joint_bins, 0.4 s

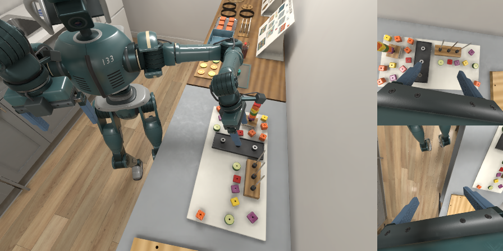R joints 140 7 -108 72 -41 98 -120, 417 -3 1292, 0 0 -100, 0 100 0, 110. L joints 103 82 -86 109 -108 101 80, 422 490 1118, 23 36 -90, 84 -54 0, 89. Torso joints 437. Base. Camera 742 250 1659, -57 9 -81, 18 98 -1

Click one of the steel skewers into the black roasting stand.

128 128 128 128 128 128 128 255 98 131 113 105 112 78 114 71 128 128 128 128
